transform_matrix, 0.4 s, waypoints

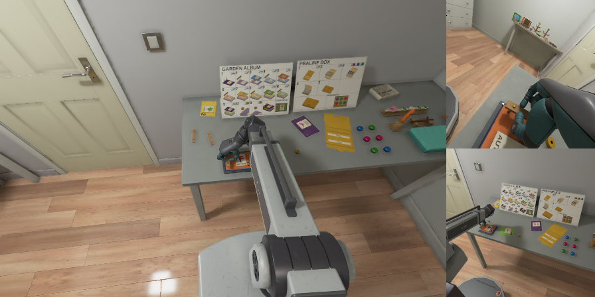R 519 78 43, -15 1 -99, 5 100 0, 0, tips 18 35 104, 19 60 105, 7 33 70, -8 29 64, -17 31 56. Base. Camera 25 162 864, 57 -7 -82, -12 -99 0
matrix: -0.988 0.052 -0.149 0.519 0.052 0.999 0.006 0.078 0.149 -0.002 -0.989 0.043; gripper: 0.000; thumb: 0.018 0.035 0.104; index: 0.019 0.060 0.105; middle: 0.007 0.033 0.070; ring: -0.008 0.029 0.064; little: -0.017 0.031 0.056
base: 0.000 0.000 0.000

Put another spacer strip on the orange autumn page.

matrix: -0.989 0.048 -0.139 0.520 0.048 0.999 0.003 0.080 0.139 -0.004 -0.990 0.041; thumb: 0.018 0.041 0.101; index: 0.020 0.051 0.099; ring: -0.008 0.029 0.063; little: -0.016 0.031 0.057
